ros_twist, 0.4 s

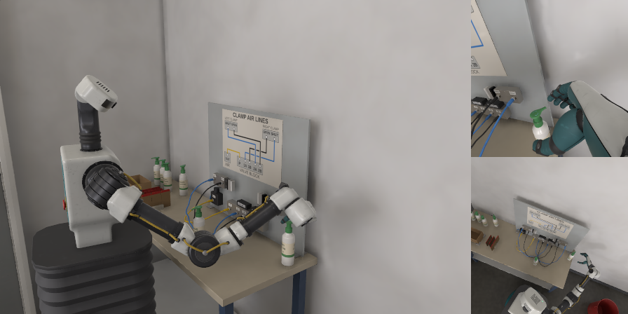R 648 -209 243, -1 76 -65, 97 16 18, 75, tips 15 2 124, 21 91 126, 4 92 125, -13 92 121, -28 94 108. Base. Camera -109 -1276 809, 43 87 -26, 90 -44 0

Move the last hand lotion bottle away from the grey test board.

twist: {linear: {x: 0.060, y: 0.000, z: -0.188}, angular: {x: 0.19, y: 0.31, z: -0.36}}
gripper: {position: 0.075}
thumb: {thumb_x: 0.000, thumb_y: 0.000, thumb_z: 0.000}
index: {index_x: 0.000, index_y: 0.000, index_z: 0.000}
middle: {middle_x: 0.000, middle_y: 0.000, middle_z: 0.000}
ring: {ring_x: 0.000, ring_y: 0.000, ring_z: 0.000}
little: {little_x: 0.000, little_y: 0.000, little_z: 0.000}
cmd_vel: {linear: {x: 0.000, y: 0.000}, angular: {z: 0.000}}
